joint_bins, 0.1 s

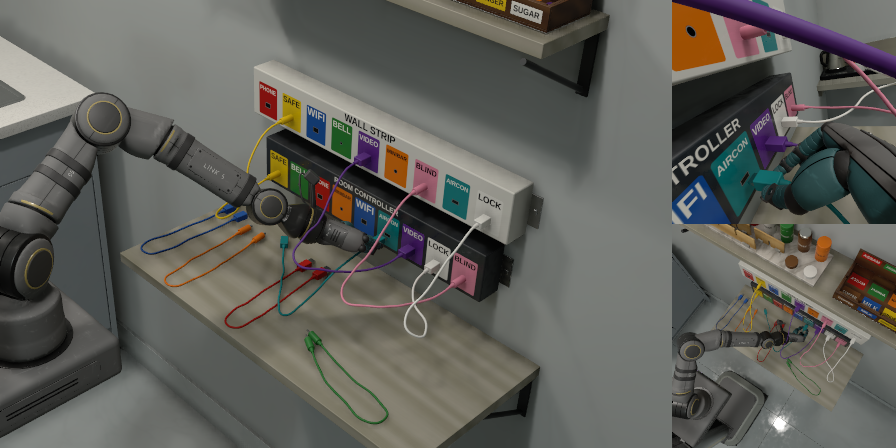R joints -22 53 -53 97 10 -9 105, 631 -241 140, 84 -1 -55, -2 -100 -1, 5, tips 13 27 105, 13 51 106, 6 38 53. Torso joints 574. Base. Camera -462 -1205 1139, 60 58 -55, 71 -70 3

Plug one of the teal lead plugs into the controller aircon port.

128 130 128 124 130 132 129 0 128 128 128 128 128 128 128 128 128 128 128 128 128
